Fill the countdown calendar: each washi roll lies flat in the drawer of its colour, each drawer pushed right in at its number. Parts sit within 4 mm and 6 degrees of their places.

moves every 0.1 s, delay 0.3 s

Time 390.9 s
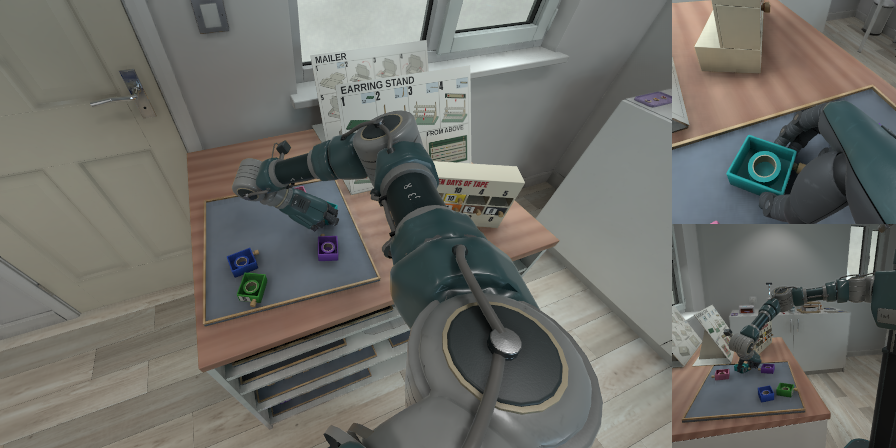C548 R492642384522587545590499456043t516516624i524575625m506575625r490540561l479540555e523564344 E450548

R503472498e507485502
R515475494500498500500r500501498l500501499e518481502
R529483490500496500500e532482500
R543492486500494500500e548490496
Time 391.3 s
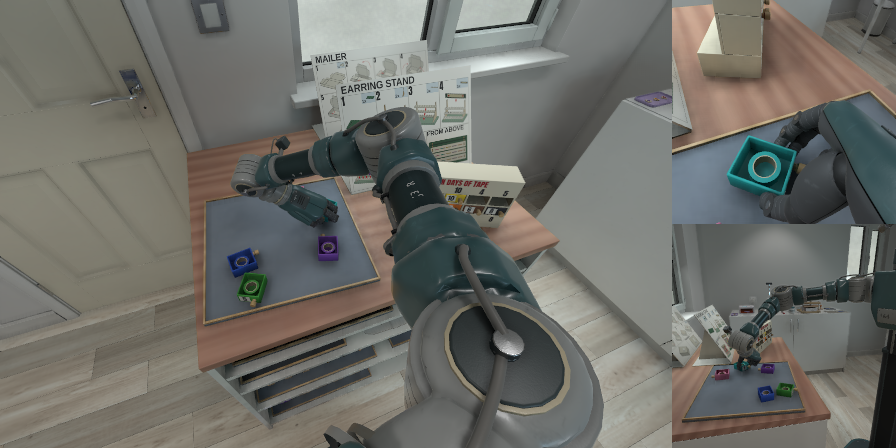C548 R492638384522587545590499456043t515516624i524575625m506575625r490541558l479540553e524563344 E450548

R551498483500492500500r499501499l500501499e555495492
R555501482500491499500
R555500482500492499500
R553500482500492500500
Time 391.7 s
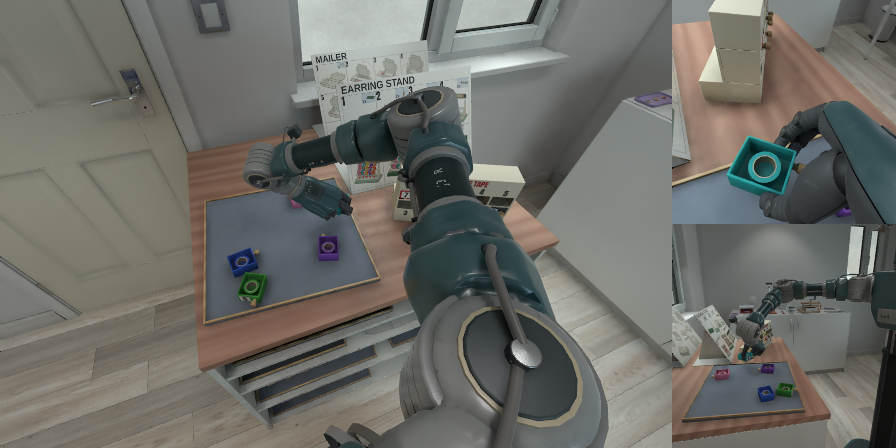C548 R503630382520587546592500461043t515516624i524574625m506574625r490542556l478541552e538555344 E450548

R552501482500492500500
R550501483500492500500
R548500484500493499500
R545500485500494499500
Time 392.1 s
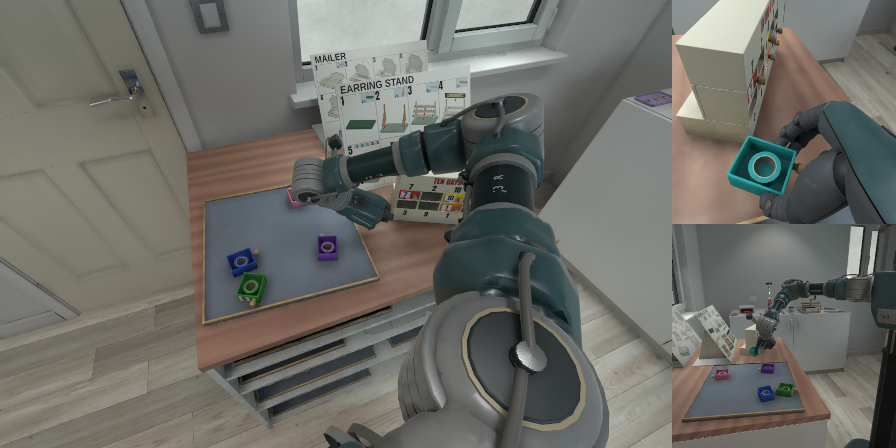C548 R525630375514587548596500473043t515516624i524574625m506574625r490542556l478542551e562555337 E450548

R542500487500494500500
R538500489501494500500
R533500492501495500500
R522500501500497499500
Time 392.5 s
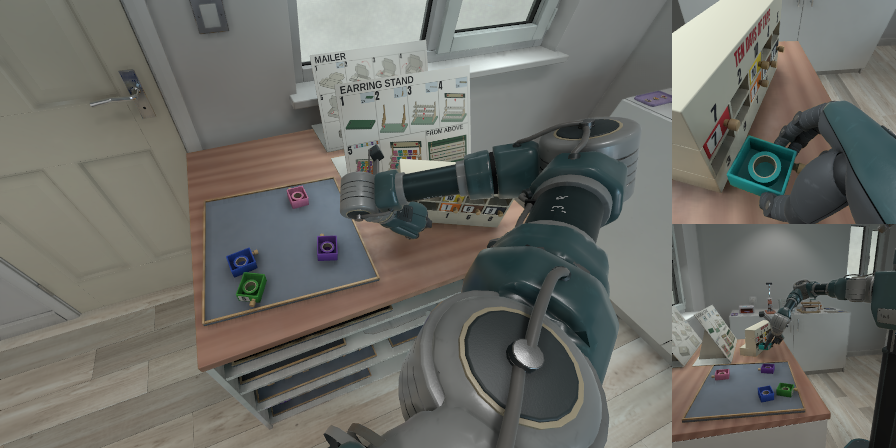C548 R545631369509587549599499483043t515516624i524574625m506574625r490542556l478542551e583556323 E450548

R511500509
R503500511500499500500
R501500508
hold
